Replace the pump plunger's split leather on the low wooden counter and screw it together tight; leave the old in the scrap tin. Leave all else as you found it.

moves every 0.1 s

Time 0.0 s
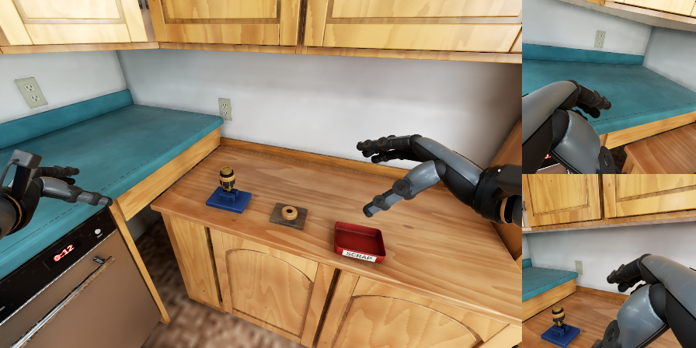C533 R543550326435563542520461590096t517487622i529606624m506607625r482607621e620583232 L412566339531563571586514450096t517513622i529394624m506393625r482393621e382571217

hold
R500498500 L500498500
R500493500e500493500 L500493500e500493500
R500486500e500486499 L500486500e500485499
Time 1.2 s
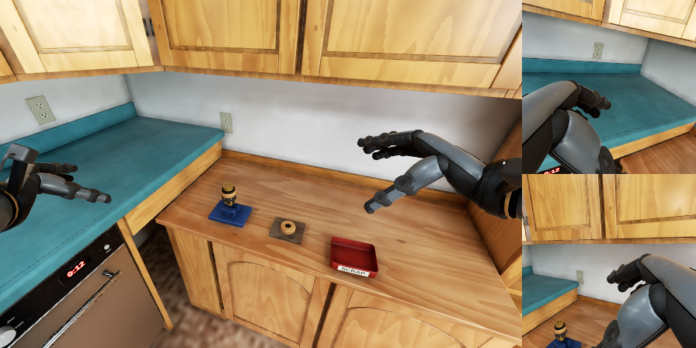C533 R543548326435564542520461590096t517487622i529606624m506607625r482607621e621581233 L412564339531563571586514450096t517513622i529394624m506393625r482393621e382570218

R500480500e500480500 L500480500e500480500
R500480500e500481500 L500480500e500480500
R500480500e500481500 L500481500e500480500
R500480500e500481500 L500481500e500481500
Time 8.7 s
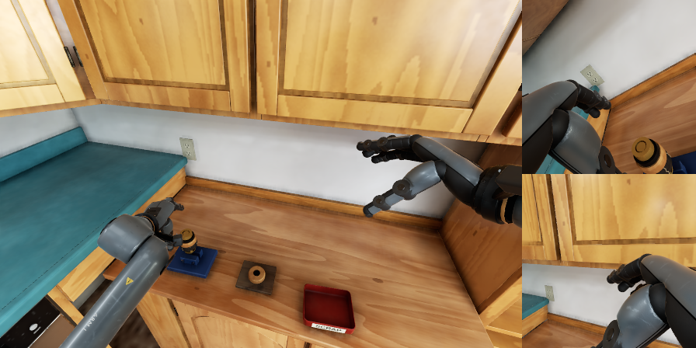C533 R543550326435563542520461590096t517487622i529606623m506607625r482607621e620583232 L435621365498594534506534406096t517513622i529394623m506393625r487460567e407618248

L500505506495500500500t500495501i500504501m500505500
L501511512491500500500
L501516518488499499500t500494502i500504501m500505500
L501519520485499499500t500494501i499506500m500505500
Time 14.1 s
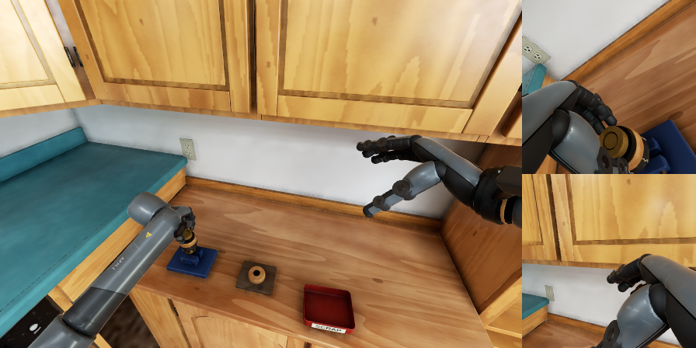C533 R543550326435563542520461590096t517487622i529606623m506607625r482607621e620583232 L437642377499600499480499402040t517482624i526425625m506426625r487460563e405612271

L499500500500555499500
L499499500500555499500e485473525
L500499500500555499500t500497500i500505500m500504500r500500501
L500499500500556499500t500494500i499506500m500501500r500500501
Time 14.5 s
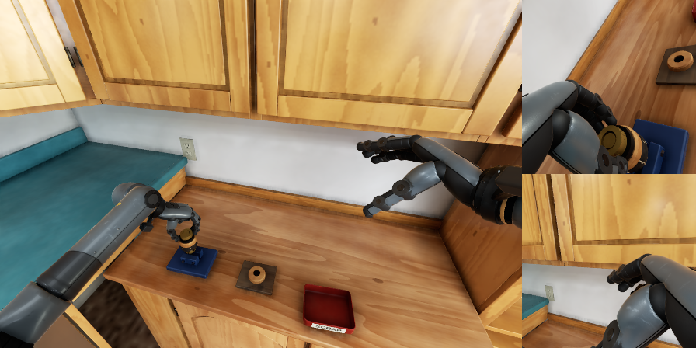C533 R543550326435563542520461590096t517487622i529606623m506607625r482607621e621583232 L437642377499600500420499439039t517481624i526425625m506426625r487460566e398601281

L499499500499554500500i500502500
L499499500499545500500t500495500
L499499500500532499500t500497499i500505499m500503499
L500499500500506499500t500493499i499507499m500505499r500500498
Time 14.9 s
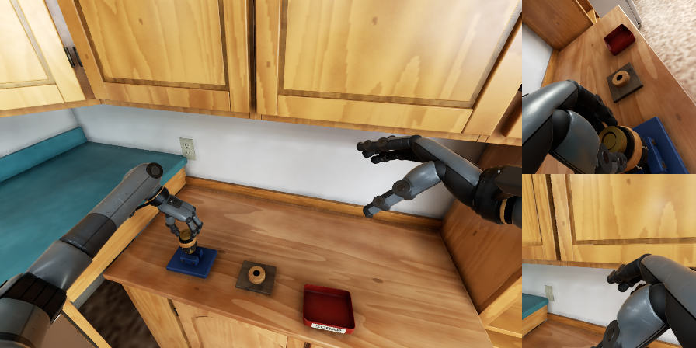C533 R543550326435563542520461590096t517487622i529606623m506607625r482607621e620583232 L437641377500600501401500512033t517477624i526428625m506427625r487460567e404594296

L501499500499480500500t501490497i499508498m500507498r500500497
L500499500500461500500m500505499
L500500500500450500500i500505499r500500497e484518459
L500499501500446500500r500500497
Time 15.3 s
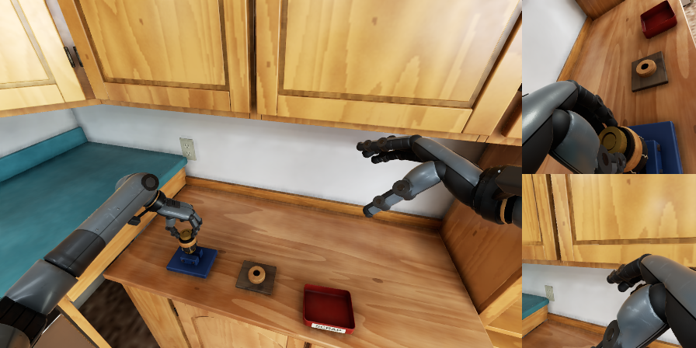C533 R543550326435563542520461590096t517487622i529606623m506607625r482607621e620583232 L437641377500600499407499463031t516477623i526431625m506428625r487460563e399599285

L500499501501445500500m500506498
L500499501501445500500r500500497e505522469
L499499501500445500500
L499498501500444500500
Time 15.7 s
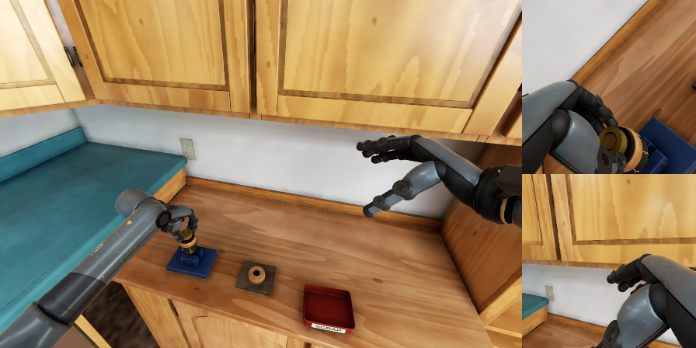C533 R543550326435563542520461590096t517487622i529606623m506607625r482607621e620583232 L437641377500600499464499407031t517477623i526430625m506428625r487460560e400608272

L498498501501444501500r500499498
L498498501501444501500
L498498501500444500500
L497498501500445500500r500499498
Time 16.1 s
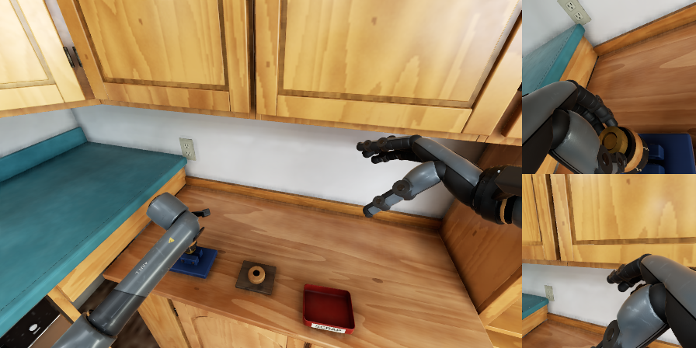C533 R543550326435563542520461590096t517487622i529606623m506607625r482607621e620583232 L437642377501600499546499411031t517477623i526430625m506428625r487459558e416618274

L497497501500447501500t500493499i500504499m500504499r500499499
L497497500500455501500t500497500i500501500m500501500
L498497499500466501500t500499500i500499500m500498500r500501501
L498498499500482501500t501499499i500498500m500497500
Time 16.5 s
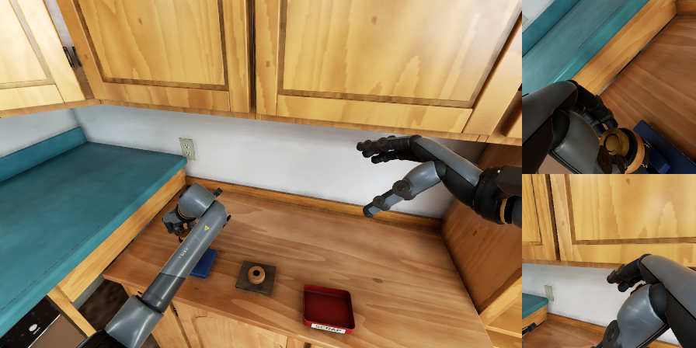C534 R543550326435563542520461590096t517487622i529606623m506607625r482607621e620583232 L436641377501600500591499459033t516480624i526430625m506430624r487458557e432620284

L499499500500494501500t501500499i500497500m500496500
Lt501500499i500497500m500496500
Lm500498500
L500500500500503500500
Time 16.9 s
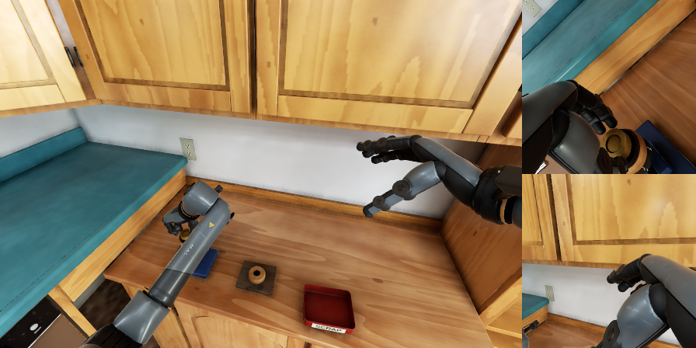C533 R543550326435563542520461590096t517487622i529606623m506607625r482607621e620583232 L436641377500600500593500464039t517482623i526427625m506425624r487459558e433619286

L500500500500513500500t501498500
L500500499499526500500e476501485
L501500499499540500500
L501501499500550499500
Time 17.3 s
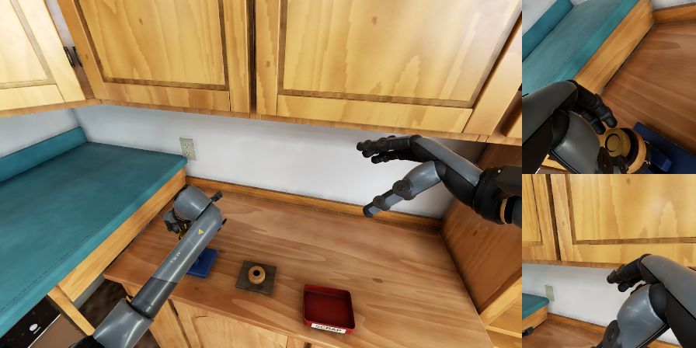C533 R543550326435563542520461590096t517487622i529606623m506607625r482607621e620583232 L436641377499600499574500433038t518481623i526427625m506425624r487459558e424619280

L500501500500555499500e455489473
L500500500500556500500
L501499499500556500500t499500500i500498500r500500504
L501500499500556499500
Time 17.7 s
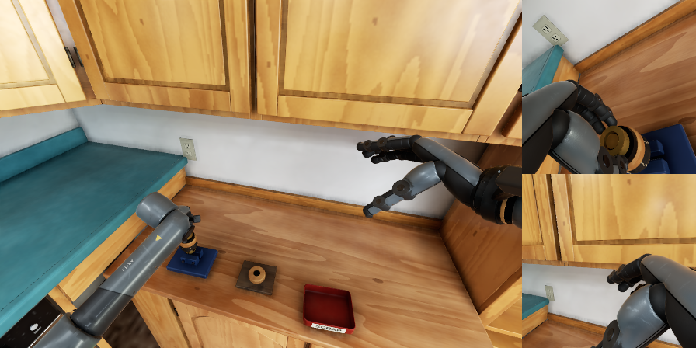C533 R543550326435563542520461590096t517487622i529606623m506607625r482607621e620583232 L437641377499600499501499400038t518480623i526426625m506425624r487459559e406613271

L500500500500555499500r500501505
L500500500500555499500r500501504
L500499500500555499500t500501501r500500504e488475524
L500499500500555499500t500498501i500504500m500502501r500500504
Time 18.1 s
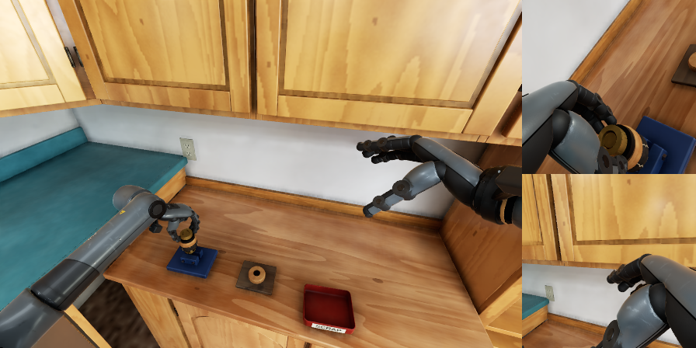C533 R543550326435563542520461590096t517487622i529606623m506607625r482607621e620583232 L437641377498600499434498424039t517480623i526425625m506425624r487460564e396601277

L500499500499556499500t500496500i499506499m500505500
L500498500499554499500t500495500i499506500r500500501
L499498500500545499500t500495500i499505500m500506500
L499498500500532499500t500498500i500501500m500501500
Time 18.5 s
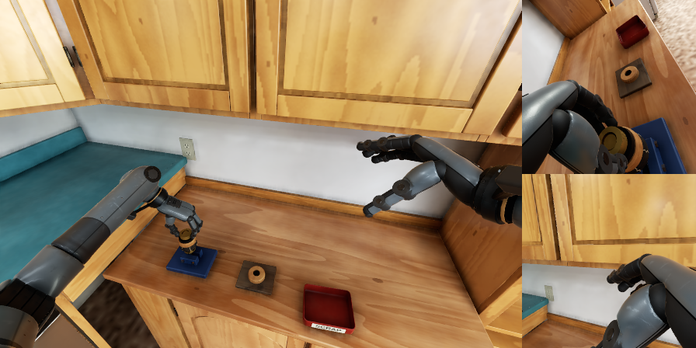C534 R543550326435563542520461590096t517487622i529606623m506607625r482607621e620583232 L437641377500600501400500502033t517478624i526429625m506428625r487460567e401593293

L500499499499506500500t500494499i500502499m500503499r500500498
L500500499499480500500t500490498i500504499m500504498r500500497
L500500499500461500500
L500499500501450500500t501489498i500505499m500507498r500500497
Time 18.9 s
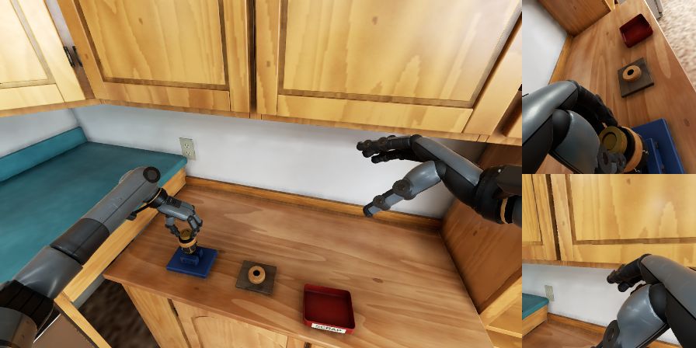C533 R543550326435563542520461590096t517487622i529606623m506607625r482607621e620583232 L437641377499600500402499482032t516477624i526430625m506427625r487460564e399595289

L500499500501446500500t502490498i500506499r500500497e486516458
L500499501501445500500
L500499501501444499500t503490498r500500497
L500499501501444499500e514526479
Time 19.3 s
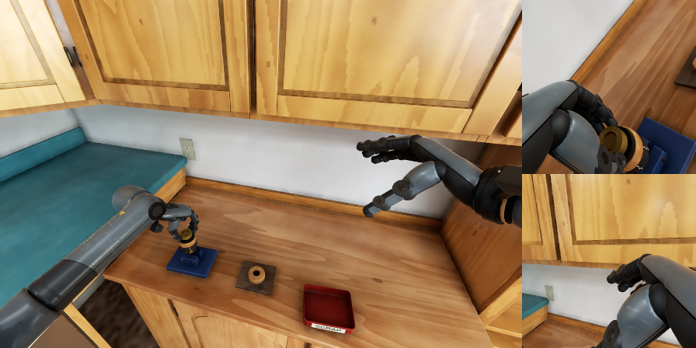C533 R543550326435563542520461590096t517487622i529606623m506607625r482607621e620583232 L437641377499600499446499416031t517476624i526430625m506428625r487460561e395602274

L500499501501445500500
L499499501500445500500t501490498r500499497
L499498501500444500500
L499498501500444501500
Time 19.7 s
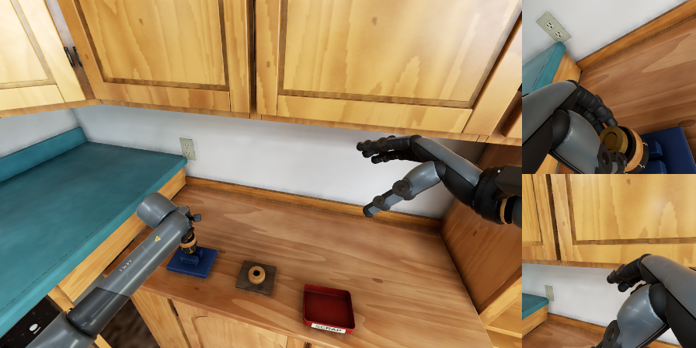C533 R543550326435563542520461590096t517487622i529606623m506607625r482607621e620583232 L437641377501600499526499403031t517477624i526430625m506428625r487459558e408614272

L499498500500444501500
L499498500501446501500t501492498i500504499m500505498r500499499
L499498500501455501500t500497500i500501500m500502500r500499500
L499498499500469501500t500499500i500499500m500499500r500500501e524498520
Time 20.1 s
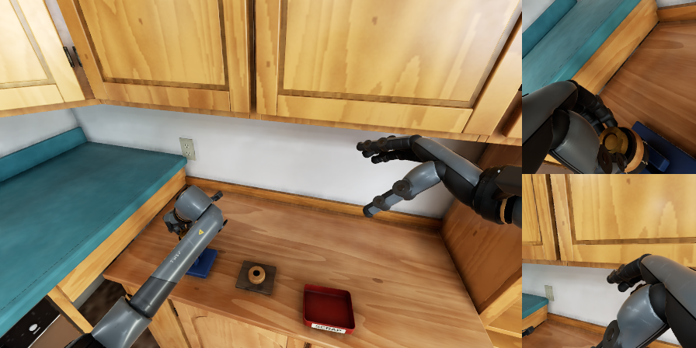C534 R543550326435564542520461590096t517487622i529606623m506607625r482607621e620583232 L437641377500600500582500443031t517477624i526430625m506429625r487458557e427619283

L499498499500495500500t500501500i500498500m500498500r500501501
L499499499500520500500t501501500i500498500m500497500
L499500499499539500500t500502500i500497500m500496500
L499500500499551500500t500502500
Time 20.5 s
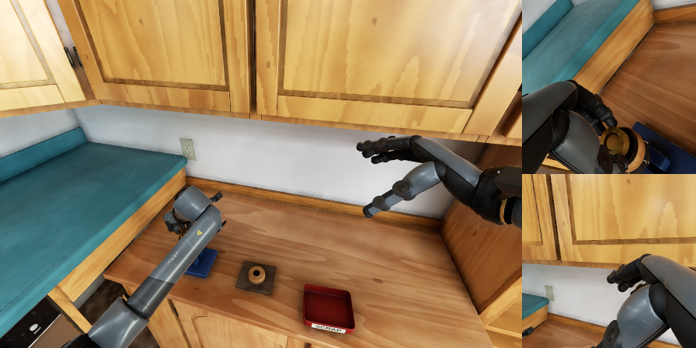C533 R543550326435563542520461590096t517487622i529606623m506607625r482607621e620583232 L437641377500600500574500433037t517480624i526427625m506426625r487459558e422618280

L500500500500555500500t500502500i500498500e454487473
L500501500500556500500
L501500499500556499500r500501503
L501500499500556499500m500501500r500501505
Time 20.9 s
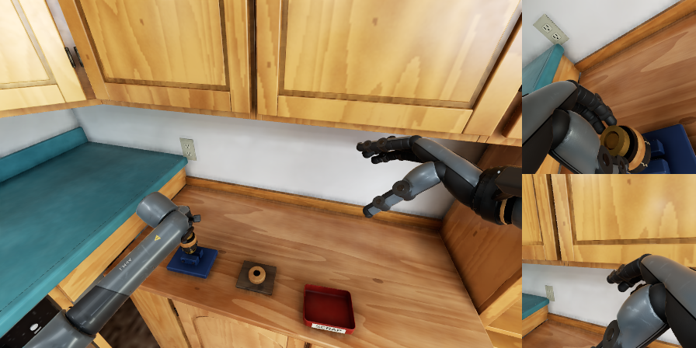C533 R543550326435563542520461590096t517487622i529606623m506607625r482607621e620583232 L436641377499600499502499400040t517481624i526426625m506424625r487459558e404611272

L501500499501556499500r500501506
L500500499500556499500t500499500r500500506
L499499500500556499500e489474525
L500498500500556499500t500496500i500504500m500503500r500500503
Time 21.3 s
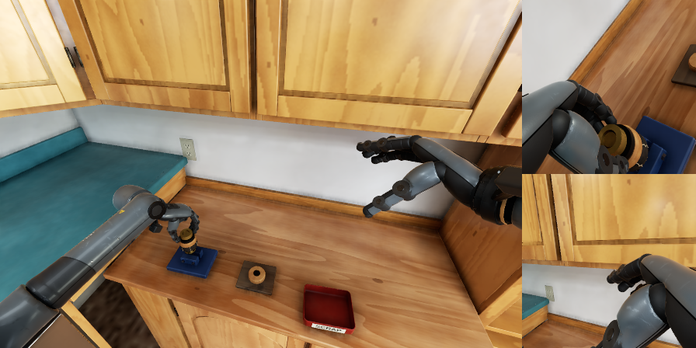C533 R543550326435563542520461590096t517487622i529606623m506607625r482607621e621583232 L436641377498600499427498431039t517481624i526425625m506425625r487460565e395598278

L501499500500556499500t499494500i499506500m500506500
L500498500500554499500t499494500i499506500
L499498500500546499500t500494500i500501500m500500499
L499498500500534499500t500495499i500503499m500503499
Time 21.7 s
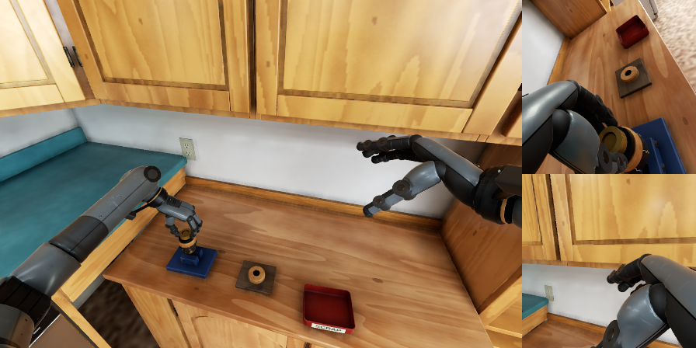C533 R543550326435563542520461590096t517487622i529606623m506607625r482607621e620583232 L437641377499600500400499502032t517477624i526429625m506428625r487460567e400592294

L500499500500519499500t500492498i500505499m500505498r500500498
Lt500489497i499507498m500507498r500500497
hold
Lt500489497m500507498r500500497
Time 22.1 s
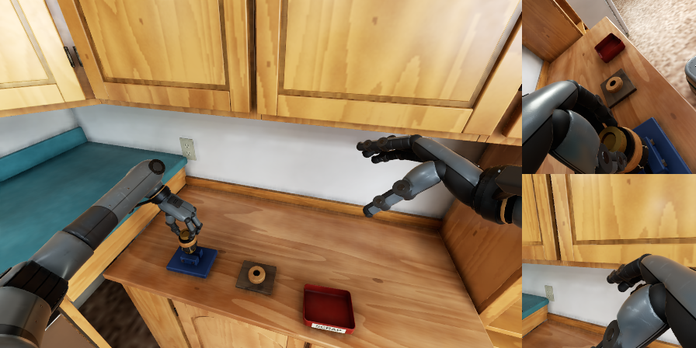C533 R543550326435563542520461590096t517487622i529606623m506607625r482607621e620583232 L437641377500600500402500518030t517476624i526430625m506429624r487460564e404591298

L500499500500498501500r500500497
L500499500500487501500r500500497
L501499500500474500500
L501499500500460500500m500506499r500500497
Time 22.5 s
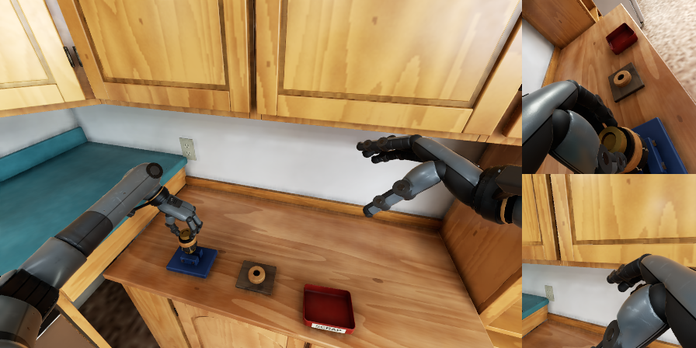C533 R543550326435563542520461590096t517487622i529606623m506607625r482607621e620583232 L437641377500600500400500499030t517477624i526431624m506429624r487460561e400592293

L501499501500450500500
L500499501501446500500e484512459
L500499501501445500500t501488498r500499498
L500499501501445499500
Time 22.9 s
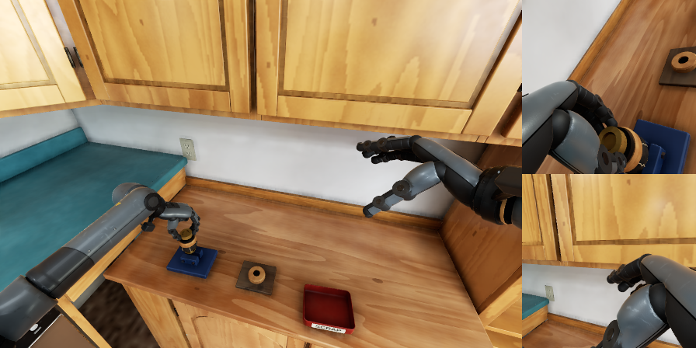C533 R543550326435563542520461590096t517487622i529606623m506607625r482607621e620583232 L437641377499600499430499429030t517476624i526430624m506429625r487460558e393597277

L500499501501445499500e511526480
L499498501500444500500r500499499
L499498501500444500500
L498498501501444501500
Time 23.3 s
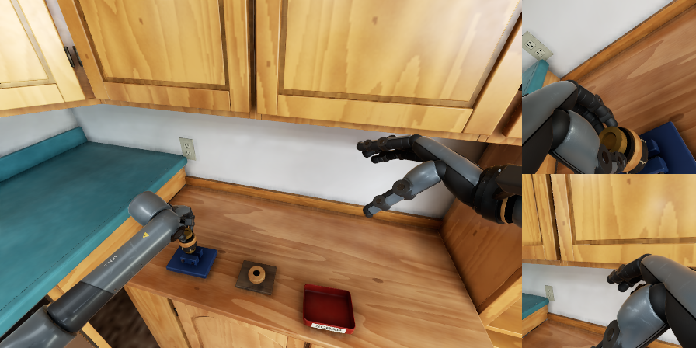C533 R543550326435563542520461590096t517487622i529606623m506607625r482607621e620583232 L437641377500600499495499400030t517476624i526430624m506429625r487459557e402609272

L498498500501444501500
L498498500500445501500
L498498500500447500500t500491498i500505499m500504498r500499500
L498498499500455501500t500497500i500501500m500501500
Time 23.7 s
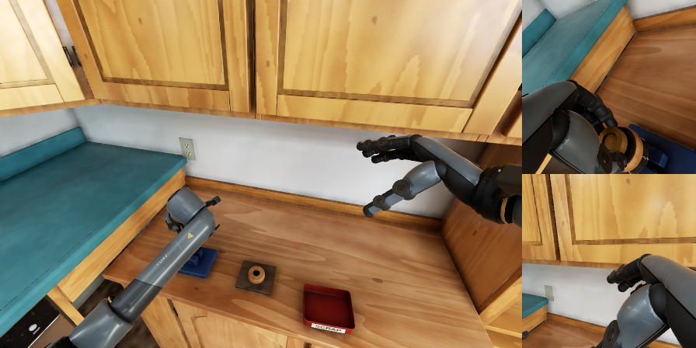C534 R543550326435564542520461590096t517487622i529606623m506607625r482607621e620583232 L437641377501600500570499429030t517476624i526430624m506429625r487458557e420617281

L498498498500468501500t500501500i500499500m500499500r500501500e525499519
L498498498500494501500i500498500m500498500r500501500
L499499499500520500500t500501500i500498500m500497500
L499500500500539500500t500501500i500498500m500497500
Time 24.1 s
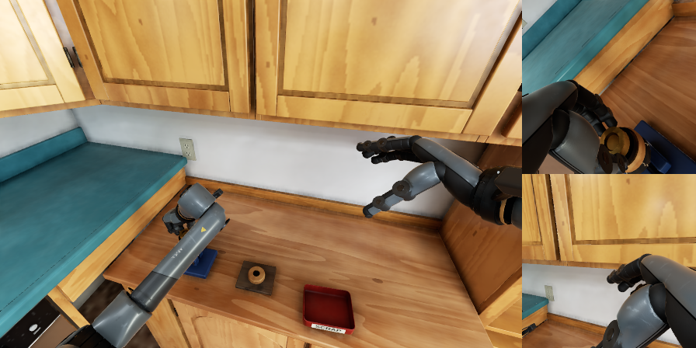C533 R543550326435563542520461590096t517487622i529606623m506607625r482607621e620583232 L436641377500600500585500447035t517479624i526428625m506427625r487459557e423617283

L499500500500551500500t500502499i500497500m500497500
L500501500499556500500t500502499i500499500e453485473
L501500499500557500500
L501500499500557499500r500500502
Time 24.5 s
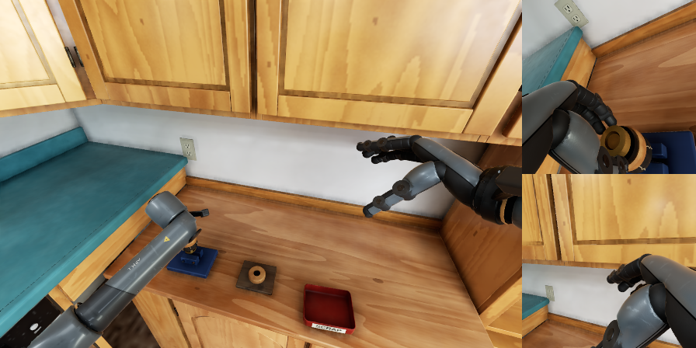C533 R543550326435563542520461590096t517487622i529606623m506607625r482607621e620583232 L436641377499600499533499405039t517481623i526426625m506425625r487459557e405611273

L502500499500556499500r500501505
L502499500501556499500i500499500m500501500r500501505
L501499500500556499500r500501504
L500499501500556499500e492474525
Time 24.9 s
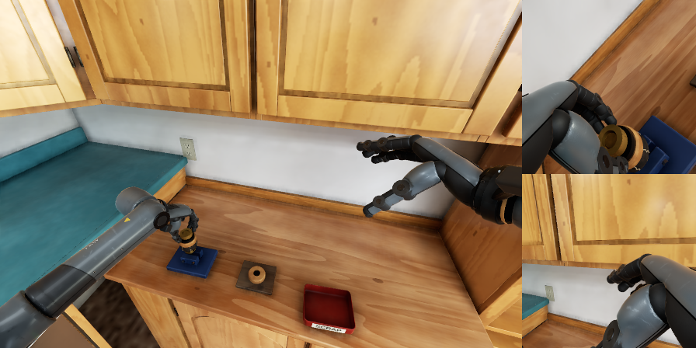C533 R543550326435563542520461590096t517487622i529606623m506607625r482607621e620583232 L437641377498600499443498418040t517482623i526426625m506425625r487460562e393598275

L501498501500556499500t500497500i500503500m500503500r500500505
L502498501500556498500t500495500i500505500m500505500
L501497501500555498500m500505500
L501497500500546499500t500496500i500505500m500501500
